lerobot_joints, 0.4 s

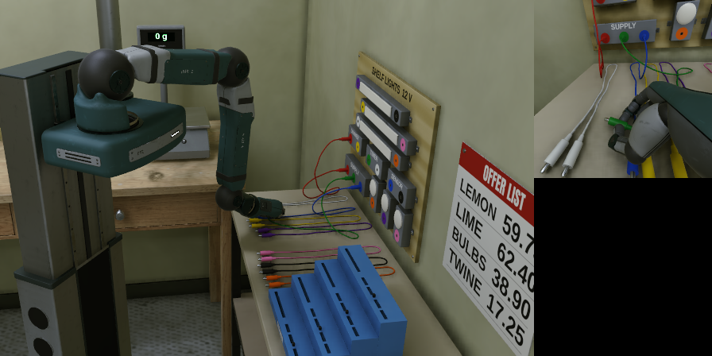R joints -68 89 98 -62 59, 222 502 -2, -30 64 -71, 91 42 0, 1, tips 20 34 107, 19 54 109, 7 45 64. Torso joints 901. Base. Camera 879 -1002 854, -37 83 -41, 91 41 2
{"j1.pos": -68.1, "j2.pos": 89.1, "j3.pos": 97.6, "j4.pos": -62.1, "j5.pos": 58.9, "grip.pos": 1, "thumb_x.pos": 19.8, "thumb_y.pos": 33.7, "thumb_z.pos": 106.6, "index_x.pos": 18.7, "index_y.pos": 53.9, "index_z.pos": 108.5, "middle_x.pos": 6.8, "middle_y.pos": 44.8, "middle_z.pos": 63.6, "t1.pos": 900.7, "forward.pos": 0.0, "left.pos": 0.0, "turn_left.pos": 0.0}

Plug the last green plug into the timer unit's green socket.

{"j1.pos": -68.2, "j2.pos": 86.0, "j3.pos": 100.8, "j4.pos": -62.0, "j5.pos": 60.7, "grip.pos": 0, "thumb_x.pos": 20.8, "thumb_y.pos": 56.7, "thumb_z.pos": 90.7, "index_x.pos": 25.1, "index_y.pos": 28.9, "index_z.pos": 87.6, "middle_x.pos": 6.8, "middle_y.pos": 44.8, "middle_z.pos": 62.6, "t1.pos": 900.7, "forward.pos": 0.1, "left.pos": 0.0, "turn_left.pos": 0.0}
